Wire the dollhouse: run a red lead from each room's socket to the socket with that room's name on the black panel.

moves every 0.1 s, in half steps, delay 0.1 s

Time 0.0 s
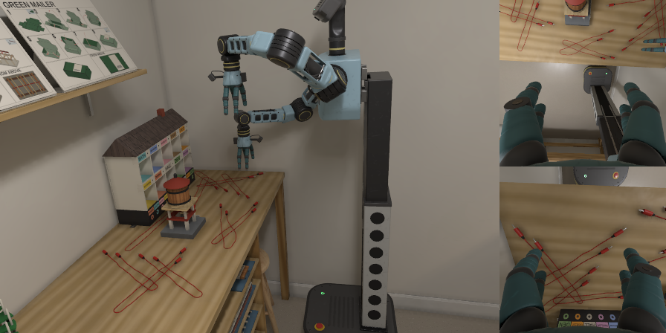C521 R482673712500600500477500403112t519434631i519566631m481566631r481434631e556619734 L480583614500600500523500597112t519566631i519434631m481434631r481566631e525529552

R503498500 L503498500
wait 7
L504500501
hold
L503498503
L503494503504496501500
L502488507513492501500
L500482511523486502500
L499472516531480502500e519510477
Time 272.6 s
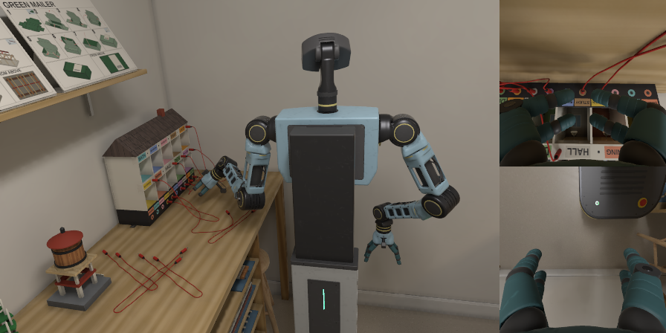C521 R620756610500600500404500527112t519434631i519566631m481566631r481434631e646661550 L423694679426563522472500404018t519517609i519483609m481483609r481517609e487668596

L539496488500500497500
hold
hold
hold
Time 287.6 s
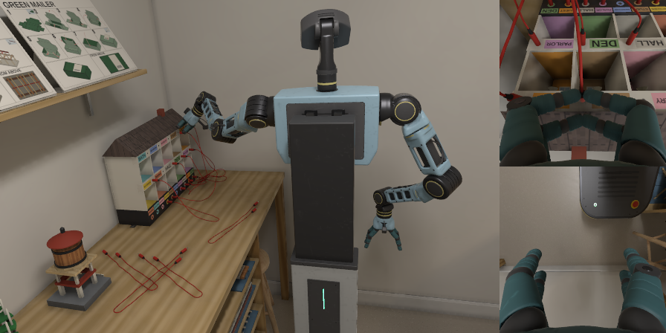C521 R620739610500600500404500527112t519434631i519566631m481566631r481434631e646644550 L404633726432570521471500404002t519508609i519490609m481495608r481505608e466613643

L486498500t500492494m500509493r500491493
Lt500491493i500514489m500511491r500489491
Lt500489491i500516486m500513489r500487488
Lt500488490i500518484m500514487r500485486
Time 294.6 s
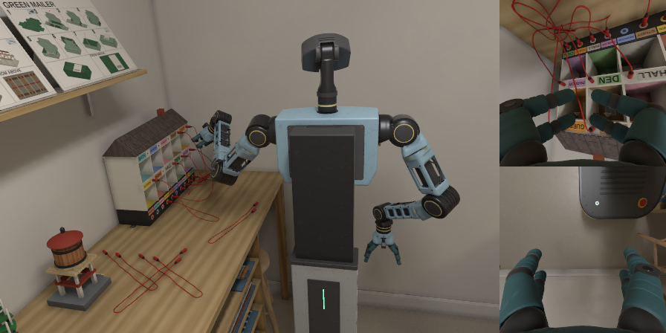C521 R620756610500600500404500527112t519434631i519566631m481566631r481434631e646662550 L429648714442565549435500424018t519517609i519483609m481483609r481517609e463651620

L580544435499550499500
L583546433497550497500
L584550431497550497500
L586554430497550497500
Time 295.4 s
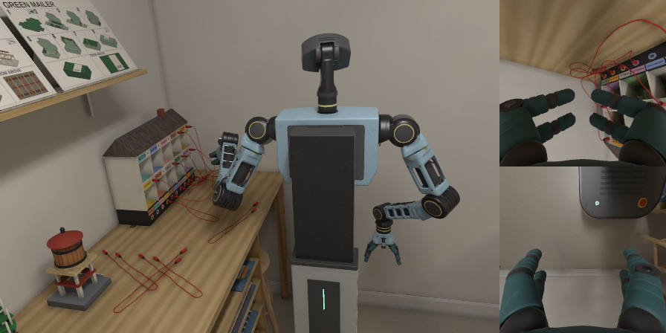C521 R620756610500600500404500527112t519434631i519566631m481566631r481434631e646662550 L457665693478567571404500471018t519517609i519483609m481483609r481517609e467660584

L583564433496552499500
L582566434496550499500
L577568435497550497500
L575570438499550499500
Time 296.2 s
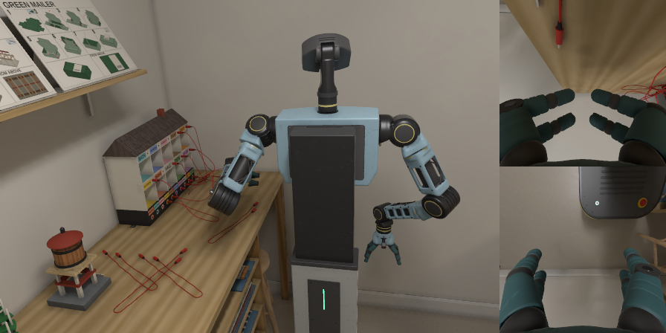C521 R620756610500600500404500527112t519434631i519566631m481566631r481434631e646662550 L484686672520568570404500528018t519517609i519483609m481483609r481517609e465648558

L530544474499532499500e465472505
L519530482499524499500e472482509
L512518490e482490508
Le492494503
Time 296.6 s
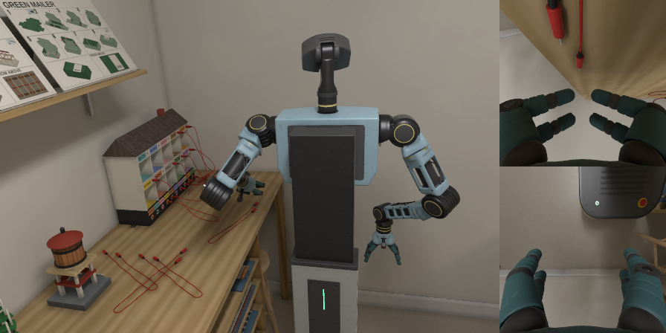C521 R620756610500600500404500527112t519434631i519566631m481566631r481434631e646662550 L490694667534569564411500547018t519517609i519483609m481483609r481517609e460643558

hold
hold
hold
hold
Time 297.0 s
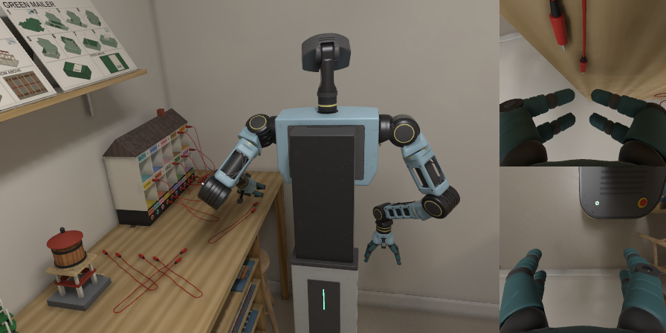C521 R620756610500600500404500527112t519434631i519566631m481566631r481434631e646662550 L490695667536569563413501549018t519517609i519483609m481483609r481517609e459642558

hold
hold
L499500501
hold
hold
L500500500
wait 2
L501528501500502500500
L503554503
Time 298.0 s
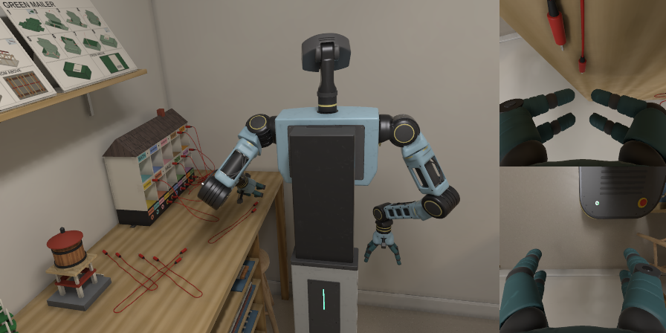C521 R620756610500600500404500527112t519434631i519566631m481566631r481434631e646662550 L490695667536569563413501549018t519517609i519483609m481483609r481517609e458642559

L503568503500504503500
L503560503
L503542500
L501528499e506512505
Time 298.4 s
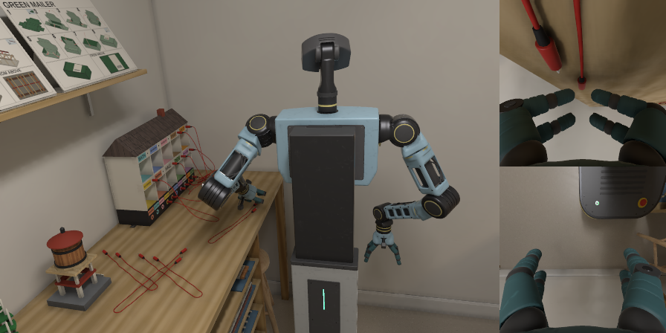C521 R620756610500600500404500527112t519434631i519566631m481566631r481434631e646662550 L491705668536569562414500550018t519517609i519483609m481483609r481517609e458644561

Le507508501
hold
hold
Lt500495500i500505500m500505500r500495500
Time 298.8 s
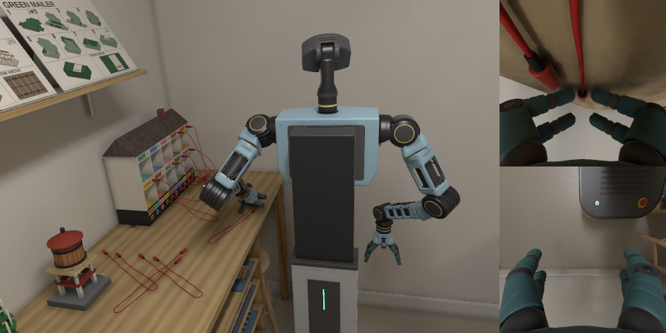C521 R620756610500600500404500527112t519434631i519566631m481566631r481434631e646662550 L491708668536569562414499551018t519517609i519483609m481483609r481517609e459645562

hold
Lr500495500
L500502500t500495500i500504500m500505500r500495500
Lt500495500i500504500m500505500r500495500
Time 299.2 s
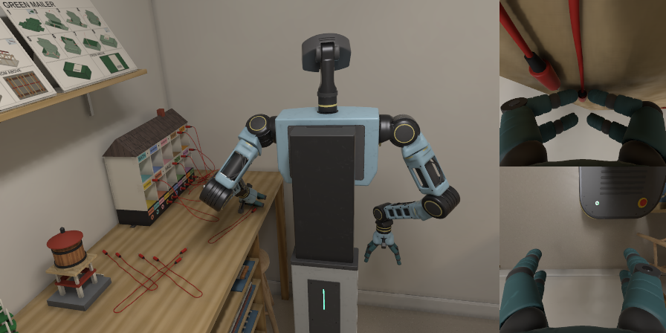C521 R620756610500600500404500527112t519434631i519566631m481566631r481434631e646662550 L491708667536570562414499551009t519513609i519487608m481487609r481513609e459645562

Li500504501m500505500r500495500
Lt500496501i500504501m500505500r500495500
Lt500501501i500499501m500505500r500495500
Lt500499499i500502499m500501499r500498499
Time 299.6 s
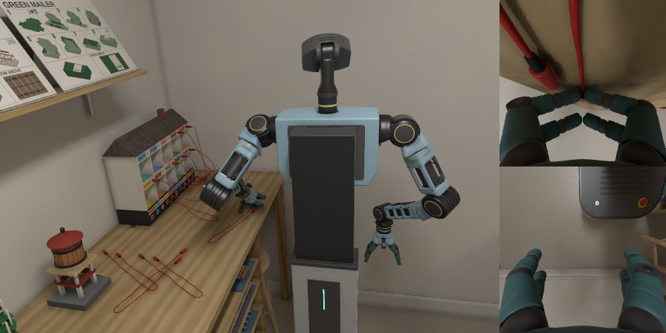C521 R620756610500600500404500527112t519434631i519566631m481566631r481434631e646662550 L491708667536570562414499551002t519509609i519490609m481492609r481507609e459645562

Lt500497497i500505496m500504496r500496496
Lt500494496i500508494m500507493r500493493
Lt500494496i500509494r500493493
L500500500m500508494r500493494
L500494500m500507495
L500484500
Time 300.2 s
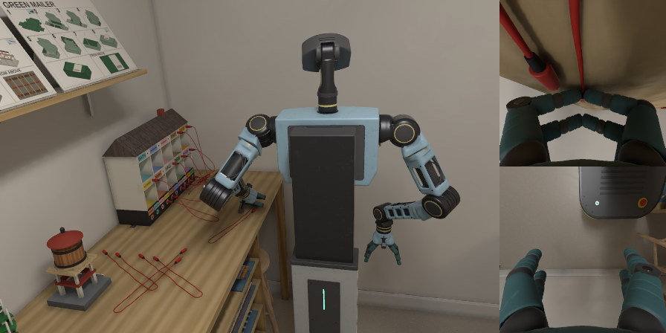C521 R620756610500600500404500527112t519434631i519566631m481566631r481434631e646662550 L491708667536570562414499551002t519509609i519491608m481494607r481505607e459646562

L500470500i500508495m500506496r500494496
L500458500t500497498i500505497m500503498r500497498
L501452499m500502499r500498499
L501452499
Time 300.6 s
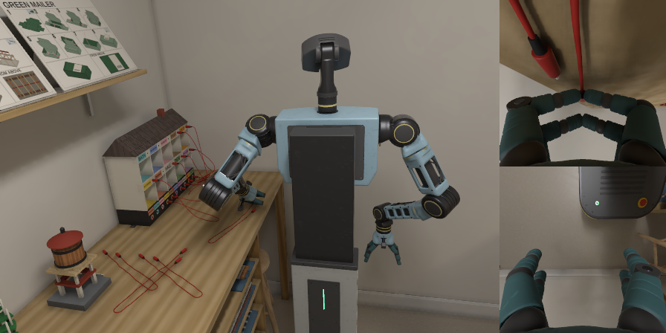C521 R620756610500600500404500527112t519434631i519566631m481566631r481434631e646662550 L491704668536570562414500550002t519509609i519490609m481494607r481505608e459644561

L501466499
hold
hold
hold
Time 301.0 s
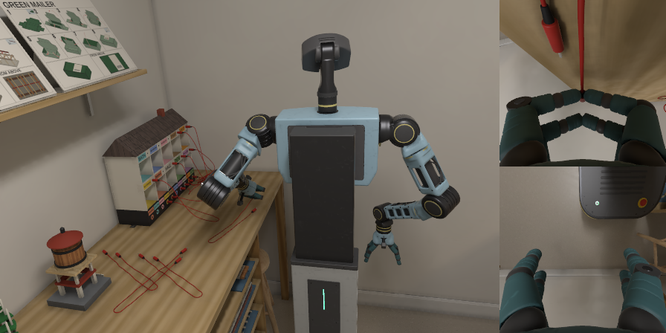C521 R620756610500600500404500527112t519434631i519566631m481566631r481434631e646662550 L491698667536570562414499551002t519509609i519490609m481494608r481506608e458643560

hold
L496492502500492500500t500496497i500507495m500505496r500495496
L490486505500482500500t500493495i500510492m500508493r500492493
L483476512497470500500
L478472515494462503500i500511492m500508494r500492494e558542488
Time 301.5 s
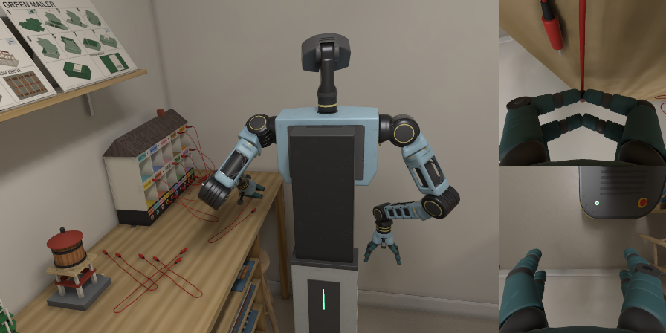C521 R620756610500600500404500527112t519434631i519566631m481566631r481434631e646662550 L490697668534570563412500547002t519509609i519490609m481494607r481505608e459643559

L472468518489456503500e559548501
L469468518485456505500i500512491m500509494r500491494e554550515
L465470519482456505500t500491494i500514489m500511492r500489492
L464472521479456505500t500490492i500516487m500512490r500487489
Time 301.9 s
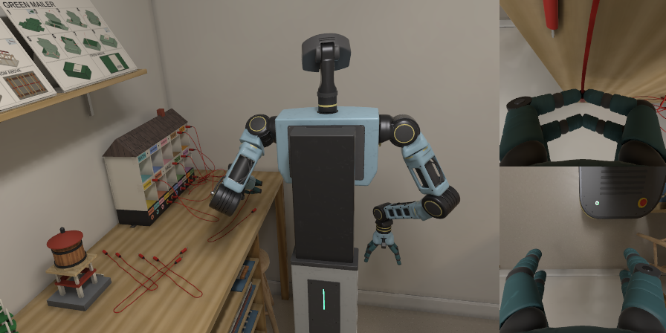C521 R620756610500600500404500527112t519434631i519566631m481566631r481434631e646662550 L486693671518573565404500527002t519509609i519490609m481494607r481505607e468650559

L462474519477456503500t500489491i500517485m500514488r500486487
L461474521476456502500t500487489i500519482m500516485r500484485
L460474520477456501500t500486488i500520480m500517483r500483483
L458474521479456499500
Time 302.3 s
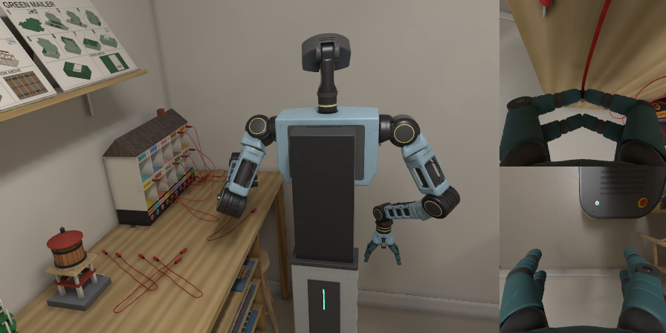C521 R620756610500600500404500527112t519434631i519566631m481566631r481434631e646662550 L479688674501581558400500502002t519509609i519491609m481495607r481505607e471657567

L457474522483456498500
L454472523487454499500t500487488i500519481m500515485r500485484
L453474521494454500500i500520481m500516484r500484484
L453474521500452500500t500489490i500517485m500513488r500487487e514516552
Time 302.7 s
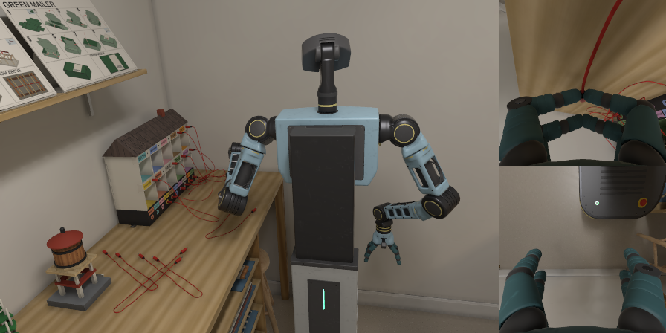C521 R620756610500600500404500527112t519434631i519566631m481566631r481434631e646662550 L471684677489587548403500477002t519509609i519491609m481495607r481504607e471661579

L454476520506454503500t500490493i500514489m500511492r500489491
L455478518511454505500t500493495i500511492m500507495r500493494
L457480517514456511500
L458484515517458514500t500491494i500513490m500510492r500490492
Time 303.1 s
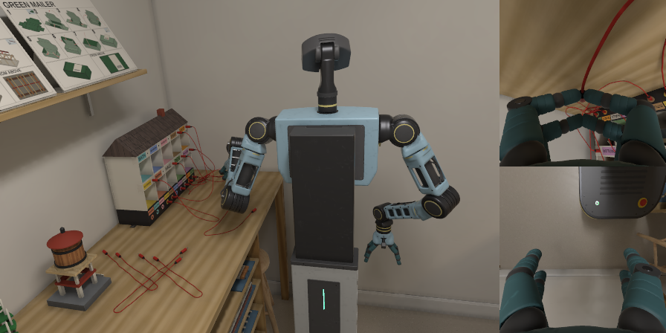C521 R620756610500600500404500527112t519434631i519566631m481566631r481434631e646662550 L463680681476586544412500452002t519508609i519490609m481495608r481505608e473663587

L461486515520460516500t500490492i500515488m500512490r500488490
L464488512522460518500t500489491i500517486m500514488r500486488
L465490511522460521500t500488489i500519483m500515485r500485485
L468494511520460522500t500486488i500520481m500517484r500483483
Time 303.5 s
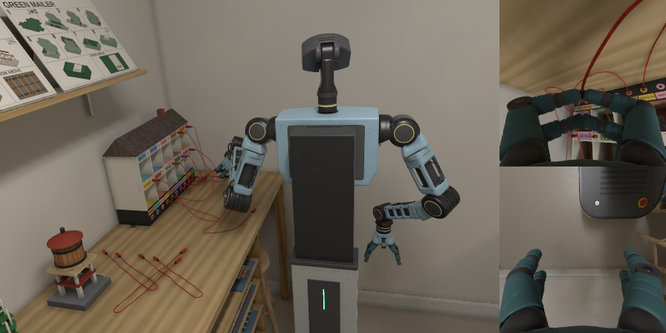C521 R620756610500600500404500527112t519434631i519566631m481566631r481434631e646662550 L456678684458579545427500432002t519508609i519490609m481495607r481505608e476665589

L468496511518462522500t500486487i500521479m500517482r500482482
L469500509515462522500m500517483
L471504508513460521500t500487488i500520481m500516485r500484484
L471508508513458521500t500489491i500516486m500513489r500487489
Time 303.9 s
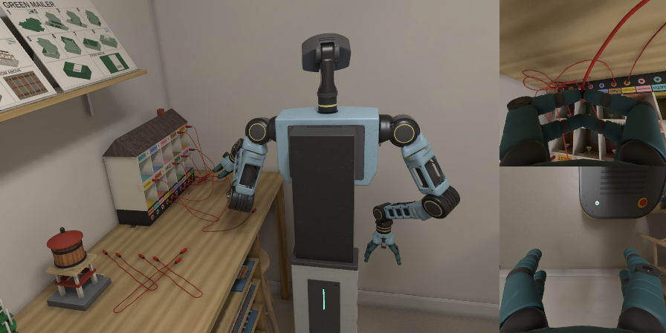C521 R620756610500600500404500527112t519434631i519566631m481566631r481434631e646662550 L450677686439568541444500417002t519508609i519491609m481495607r481504607e478666592

L475510506510460518500t500492494i500513490m500509493r500491493
L479512505506466514500i500512491
L484510502503474508500m500508493r500491493
L490510502502480504500t500493495i500511492m500508494
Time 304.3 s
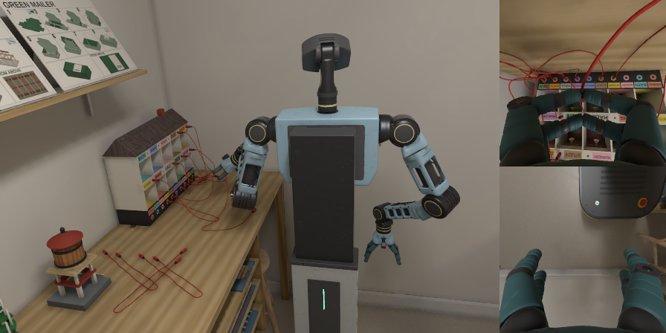C521 R620756610500600500404500527112t519434631i519566631m481566631r481434631e646662550 L445679687424559529464500407002t519508609i519491609m481495608r481505608e482667597

hold
Lr500492493
hold
hold
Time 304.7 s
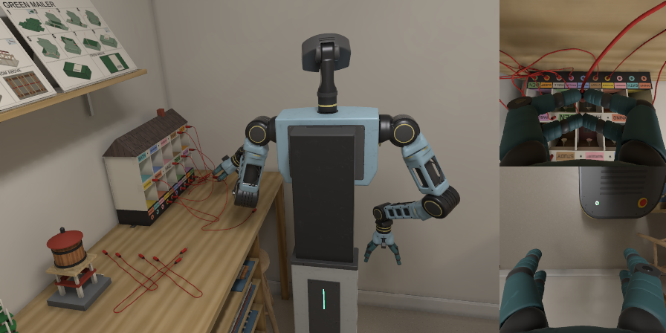C521 R620756610500600500404500527112t519434631i519566631m481566631r481434631e646662550 L444680687421557523472500404002t519508609i519490609m481495608r481505608e483667601

hold
hold
L498498496
hold
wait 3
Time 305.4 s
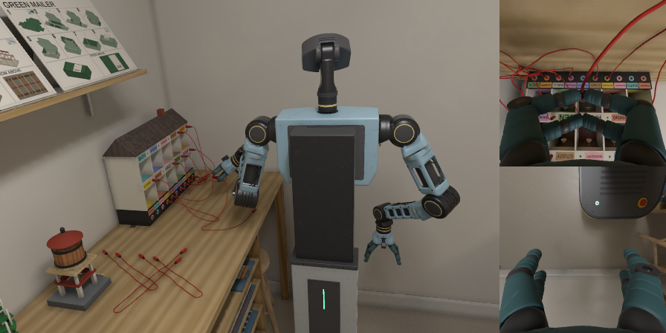C521 R620756610500600500404500527112t519434631i519566631m481566631r481434631e646662550 L444680687421557523472500404002t519508609i519490609m481495608r481505608e483667600

L493532499498502493500
L484562502495504485500
L473586505494504478500
L462588508494504478500t500491493i500513489m500510491r500489491
L444578513495504479500t500490492i500515487m500512489r500488489
